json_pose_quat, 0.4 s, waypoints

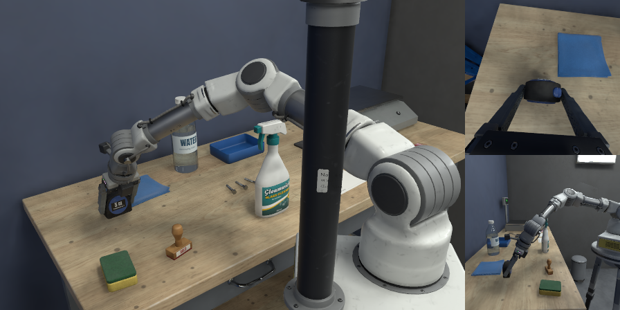R 347 649 60, 36 37 -86, 72 -70 0, 72. Camera -586 169 654, 90 15 -42, 16 -99 -3
{"arm": {"position": [0.347, 0.649, 0.060], "rotation": [0.103, -0.888, -0.376, -0.244], "gripper": 0.072}}

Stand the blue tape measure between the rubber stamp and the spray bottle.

{"arm": {"position": [0.353, 0.599, 0.063], "rotation": [0.103, -0.888, -0.376, -0.245], "gripper": 0.062}}
